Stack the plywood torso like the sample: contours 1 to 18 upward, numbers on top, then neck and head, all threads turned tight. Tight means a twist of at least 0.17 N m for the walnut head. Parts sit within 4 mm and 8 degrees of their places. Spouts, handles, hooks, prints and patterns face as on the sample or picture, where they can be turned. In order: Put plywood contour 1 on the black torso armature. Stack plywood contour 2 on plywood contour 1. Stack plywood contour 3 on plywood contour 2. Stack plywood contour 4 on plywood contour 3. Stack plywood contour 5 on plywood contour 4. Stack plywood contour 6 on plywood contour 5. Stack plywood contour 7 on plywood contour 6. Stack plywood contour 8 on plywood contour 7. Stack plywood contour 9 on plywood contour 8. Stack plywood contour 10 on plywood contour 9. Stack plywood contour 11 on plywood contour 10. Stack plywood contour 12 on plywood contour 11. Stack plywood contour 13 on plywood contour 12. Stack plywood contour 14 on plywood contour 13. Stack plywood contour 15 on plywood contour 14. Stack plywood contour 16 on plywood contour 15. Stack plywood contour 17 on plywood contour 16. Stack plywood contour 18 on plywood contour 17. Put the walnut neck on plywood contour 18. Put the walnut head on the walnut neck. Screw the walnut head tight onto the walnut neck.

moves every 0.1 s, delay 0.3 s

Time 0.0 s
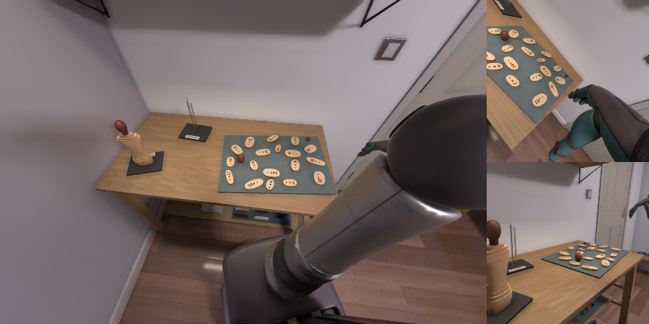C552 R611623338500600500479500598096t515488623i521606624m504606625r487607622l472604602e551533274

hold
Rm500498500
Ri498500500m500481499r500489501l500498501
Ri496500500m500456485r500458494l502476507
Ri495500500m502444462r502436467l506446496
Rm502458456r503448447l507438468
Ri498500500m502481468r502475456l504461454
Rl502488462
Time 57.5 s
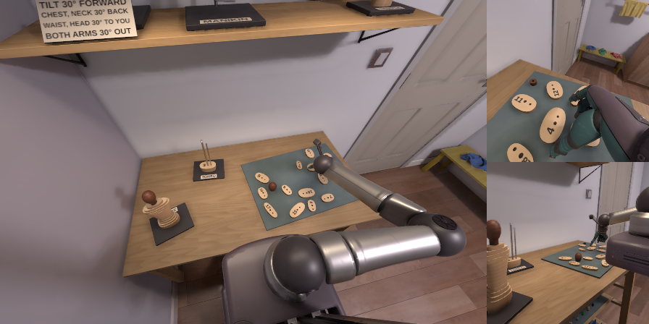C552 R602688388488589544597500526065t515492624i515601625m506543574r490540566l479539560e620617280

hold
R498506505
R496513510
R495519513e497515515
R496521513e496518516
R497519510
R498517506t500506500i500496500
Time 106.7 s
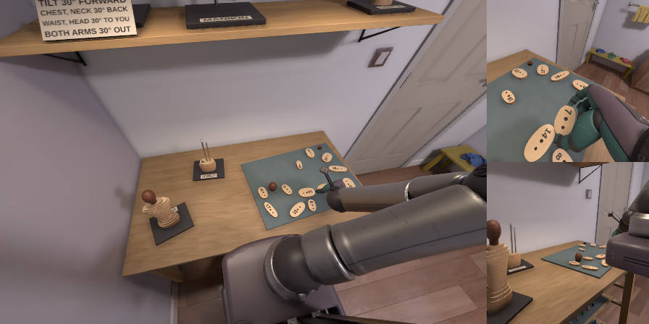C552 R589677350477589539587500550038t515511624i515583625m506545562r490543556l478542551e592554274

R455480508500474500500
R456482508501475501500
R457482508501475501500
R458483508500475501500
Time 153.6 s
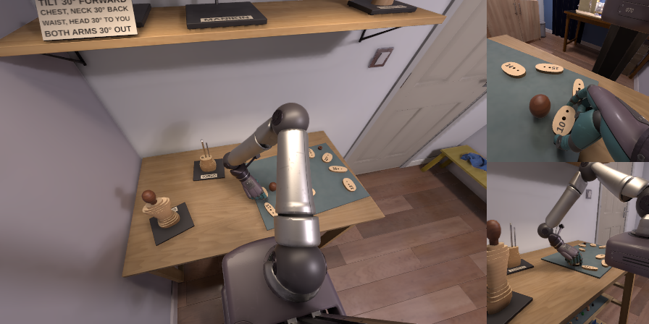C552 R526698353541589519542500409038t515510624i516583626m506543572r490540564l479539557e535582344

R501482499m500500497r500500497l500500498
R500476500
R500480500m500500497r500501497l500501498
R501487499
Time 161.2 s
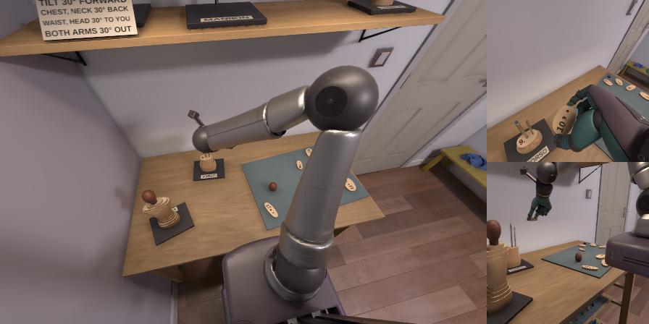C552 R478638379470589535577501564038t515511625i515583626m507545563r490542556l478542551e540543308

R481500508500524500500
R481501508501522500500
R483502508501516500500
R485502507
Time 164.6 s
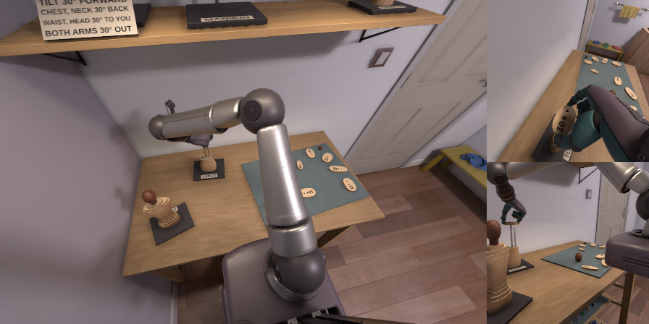C552 R457644390485589544597505523038t516510625i515583625m507545563r490542556l478542551e514563329

R500521499
R500529499t500519497r500501500
R501534500
R501536499
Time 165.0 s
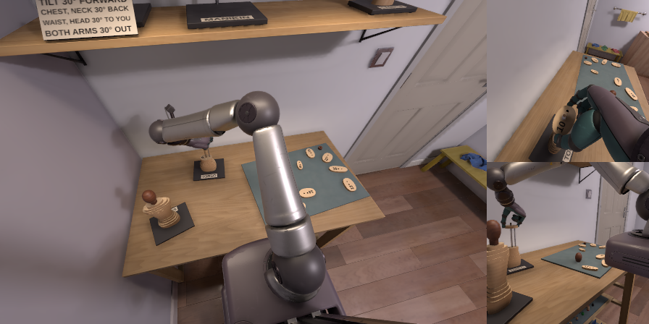C552 R457648390488589544597501523038t516510625i515583625m507545563r490542556l478542551e511566331

R501536499
R501536499
R501531499
R501526499t500514499i501486499
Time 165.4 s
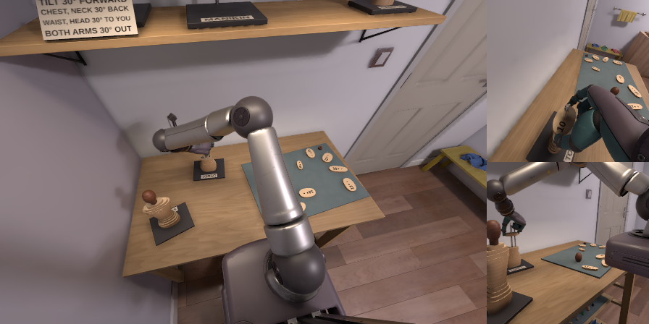C552 R457660390489589545597500523038t515511624i515583625m507545563r490543556l478542551e508572334

R501517499t500505500i500495500
R501510499t500499500i500501500
R501505499t500497500i500503500
Rt500495500i500505500
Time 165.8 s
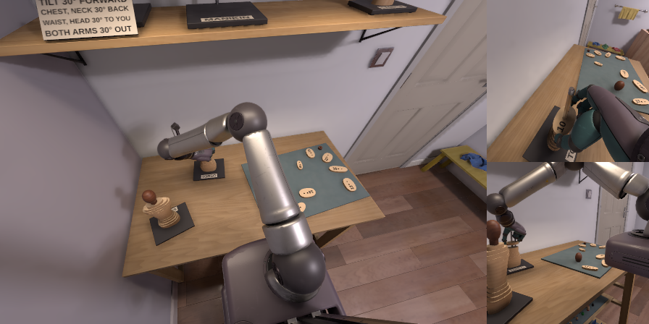C552 R456669390489589545597500523038t515511624i515583625m507545563r490543556l478542551e506576336

Rt500485500i500515500m500499505r500498503l500498503
Rt500487500i500512500m500498507r500499503l501497505
Rt500492500m500498508r500498507l501498506
Rm500500506r500500504
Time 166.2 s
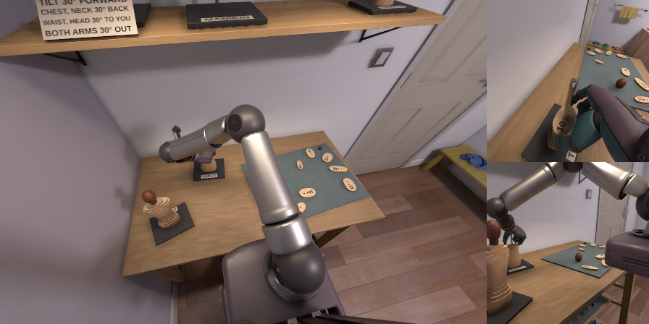C552 R456672390489589545597500523045t515506624i515588626m507545563r490543556l478542551e505578336

Ri500499500m500501504r500500504l500500504
Rr500500502l500500502
R502498498t500499500i500501500r500500502l500500502
R505495491i500501500m500500501
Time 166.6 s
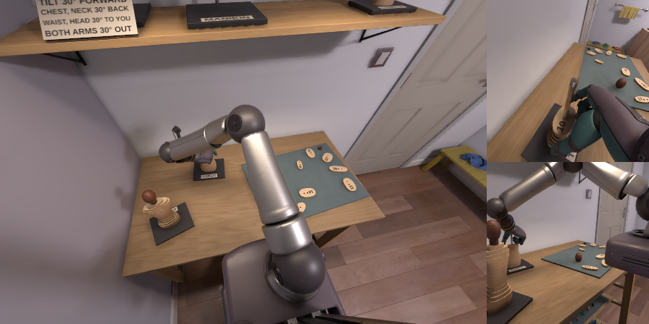C552 R456672390489589545597500523060t515496624i515598626m507543572r490541562l479540557e505578337

R509491483r500499501
R519486475r500499501e517481495
R531482472
R546482479500501500500r500500501
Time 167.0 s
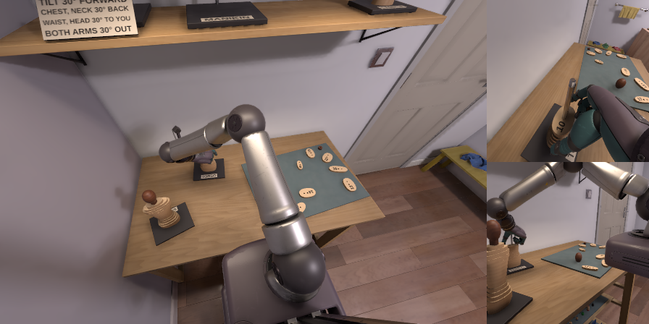C552 R457672389489589545597500523061t515495624i515599626m507544574r490541564l478540559e505577336

R558485489t500506500i500495500
R565490500t500512500i500489500
R570495507500502500500i500490500
R571498510t500510500i500490500
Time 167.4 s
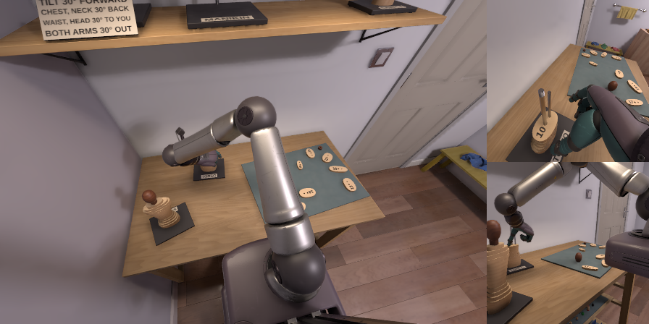C552 R465667382489589545597500523061t515495624i515599626m506543574r490540565l479540559e512570334

R572501512t500501500i500499500
R572503513499501500500t501507500i501494500m500500499r500500499l500500499
R572505514499502500500t500503500i500497500m499500500r500499500l500499500
R572506514e538493491
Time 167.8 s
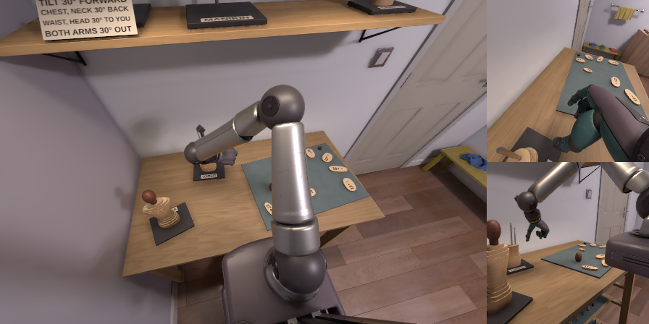C552 R488665384490589545598500522042t515508625i515585626m506543574r490541566l479540559e529560330

R572506514t500501500i500499500m500500501r500500501e537495491
R572507514500501500500t500508499i500492499m500500499r500501499l501500499e536496491
R571507514500502500500t500502500i500497500m501500500r500501500l501500500e533497491
R571507514t501509499i501491499m500500498r500500498l500501499e531499492
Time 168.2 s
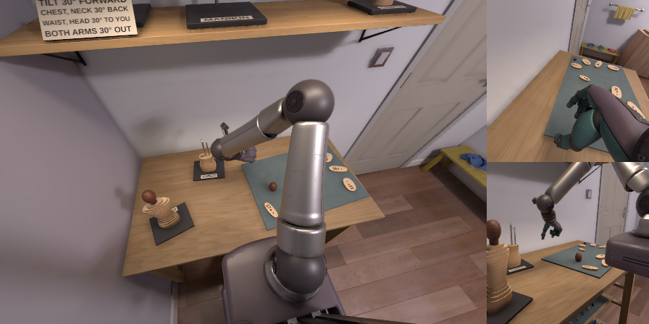C552 R511667389490589545598501520037t515511625i515582626m506543574r490540566l478539559e542557327

R571508514t500497500i500504500m500500501r500500501l500500501e530501492
R571508514500501499500e530503493
R571508514500502499500
R570508514
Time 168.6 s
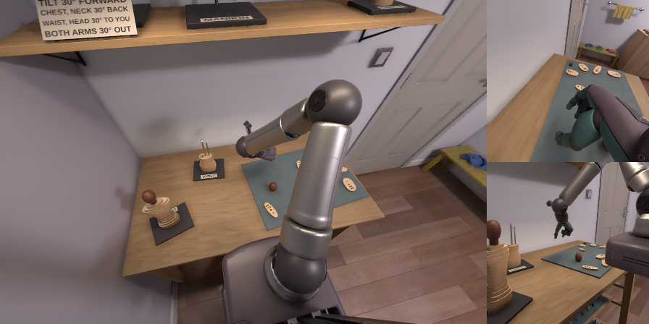C552 R530669393491589545598501519030t515516624i515577625m506543574r490541565l479539559e549556324

R570509514
R570509514500501500500
R570510514500501500500
R570512515
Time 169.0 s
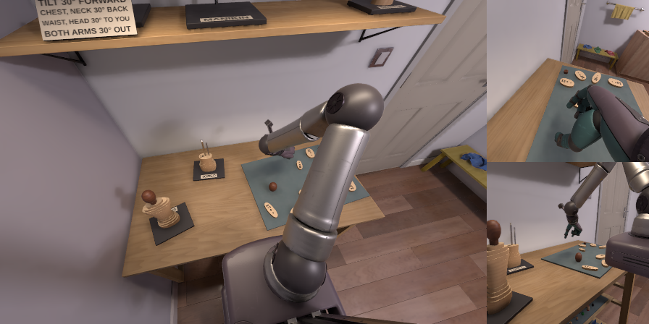C552 R553672398492589545598500517034t515513624i515581625m506543574r490540566l479539560e559557322

R569514515501501500500e530519501
R567518516e530524504
R564521516500501500500e528528507
R551523515e522528509
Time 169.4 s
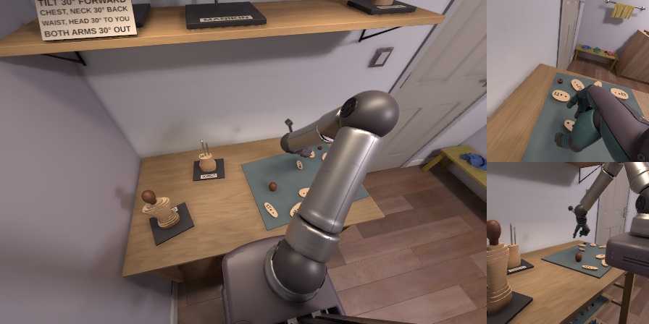C552 R575675403492589544599500516034t515513624i515581625m506543574r490540566l479539560e567560321

R537522513e517526510
R521518509
R510512505501501499500
hold
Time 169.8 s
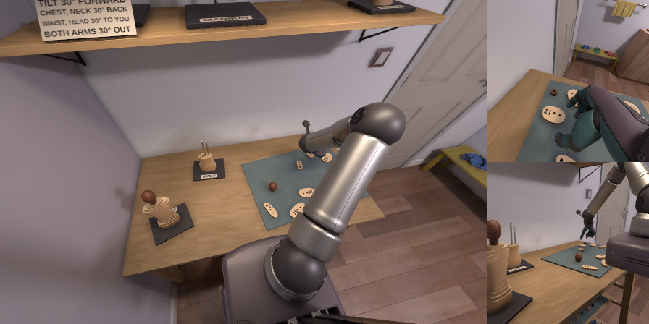C552 R595682408492589544599501515034t515513624i515581625m506543574r490541566l479539560e576568323

R500503500
hold
hold
R500499499
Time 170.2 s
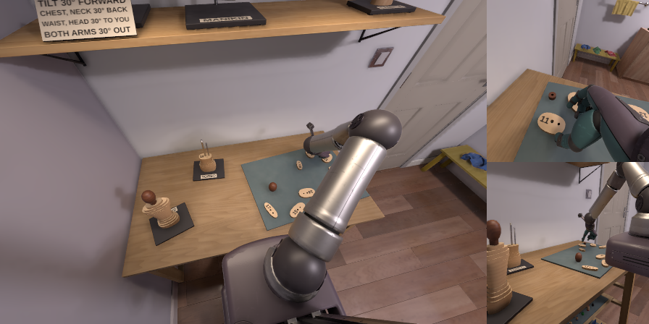C552 R600687411493589545599500515034t515513624i515581625m506543574r490541566l479539560e578574325

hold
hold
hold
R499499499
R498499499
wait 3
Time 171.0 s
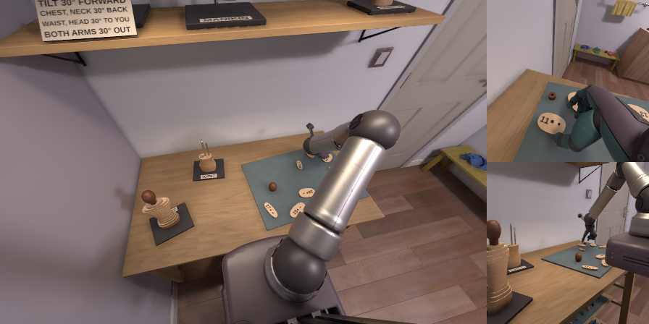C552 R601687411493589545599500515034t515513624i515581625m506543574r490541566l479539560e578574326

hold
R499506504
R498513508
R498519511
R498521512
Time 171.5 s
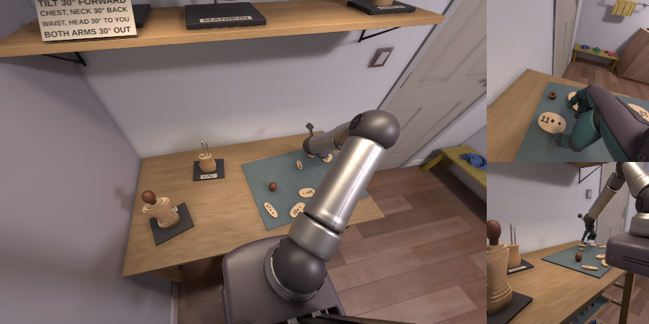C552 R600687411493589545599500515034t515513624i515581625m506543574r490541566l479539560e578574326

R498520509
R498517506t500507500i500494500
R499514502t500503500i500498500
R499509501t500508500i500493500m500500499r500500499l500500499
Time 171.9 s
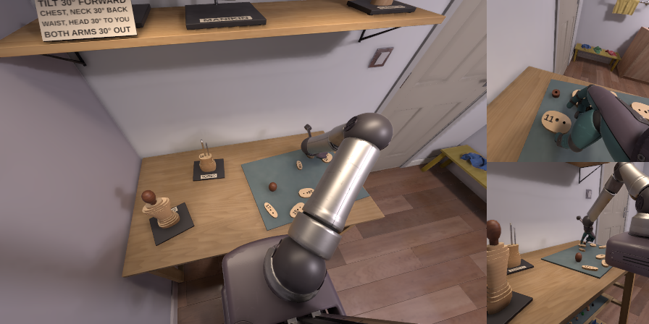C552 R600692414493589545599500515034t515513624i515581625m506543574r490541566l479539560e578579329

R499506499t500504500i500495500m500501500r499500500l500501500
Rm500501500l500501500
hold
Rt500508499i501491499m500500498r500500498l500500498
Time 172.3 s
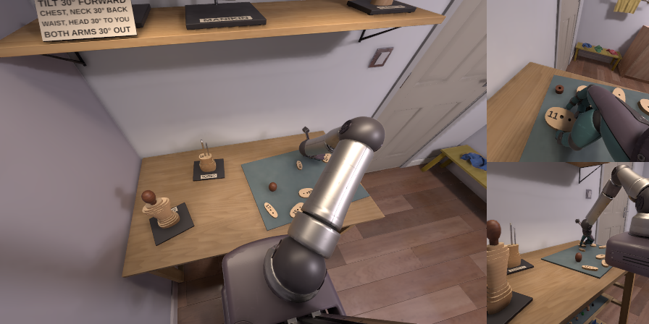C552 R599698416493589545599500515026t515518624i515576625m506543574r490540566l479539559e578584332

Rt501515497i502485497m500500497r500500497
R500500499t501517496i502484496m500500497l501500497
R500496500t501519496i502483496m500500497r500500497
R500490500t500518496m500500497r500500497l501501498
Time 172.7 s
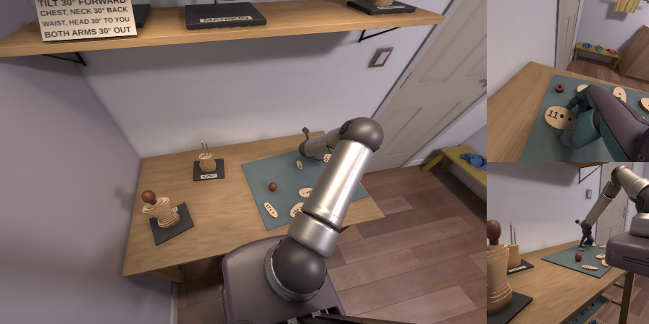C552 R599698416493589545599500515025t516519624i515574626m506544573r490541565l478540559e578584332

R500481500m500500497l501500498
R500475499t501515497i501486497m500500497r500500497l500500498
R500479498t501510499i500491499m500500497l500500498
Rt501508499i500493499m500500497r500501497l500500498
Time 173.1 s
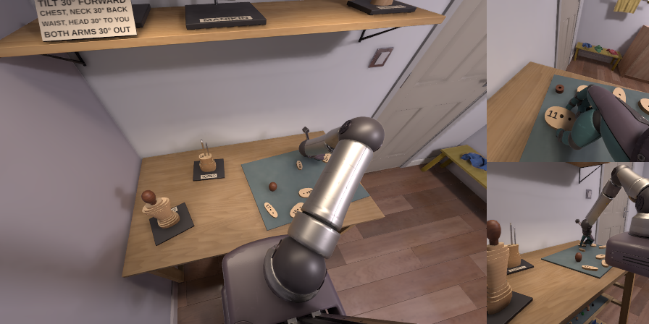C552 R599697416493589545599500515024t515520624i516573625m506544569r490540562l479540556e578583331

Rm500500497l500501498
Rr500501498l500501498
Rr500501498
hold
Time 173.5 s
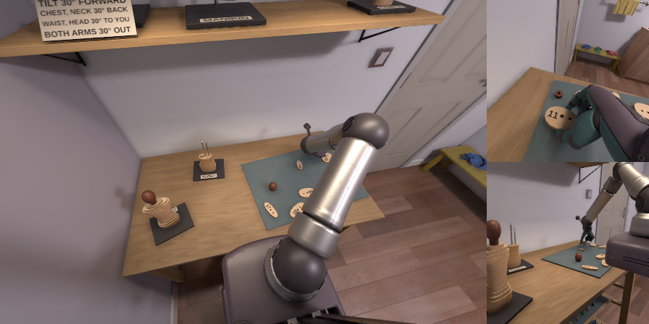C552 R600691416493589545599500515024t515520624i515574625m506544565r490541558l478540553e577579329

R499497499
R496491499
R491482499500499500500
R478469497500495500500
R464460495500490500500e490467482
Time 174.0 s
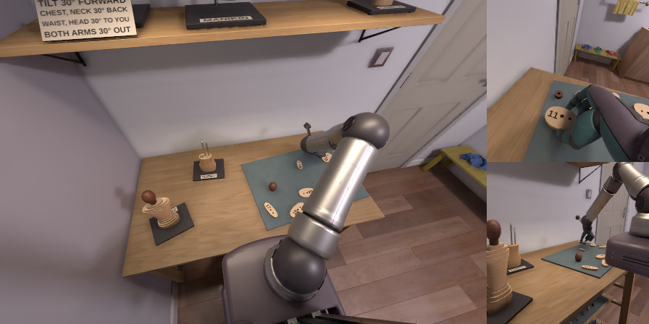C552 R599690416493589545599500515024t515520624i515574625m506544564r490542557l478541552e577578329

R452455494500486500500
R446456493500483500500
R441459493500481501500
R439462492500479501500
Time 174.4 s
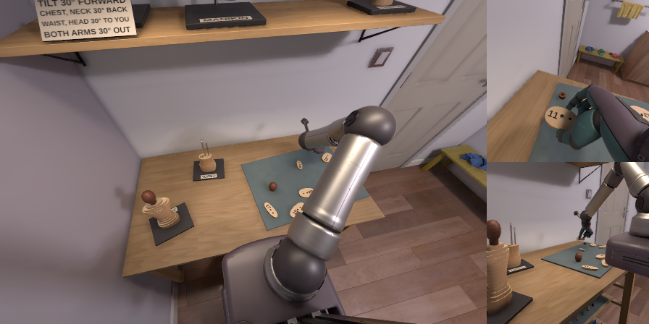C552 R592681415491589545598500521024t515520624i515574625m506544564r490542557l478541552e575572326

R438464492501477501500
R437465492501476500500
R437467492501475500500e485476479
R438468493500475500500e486479480
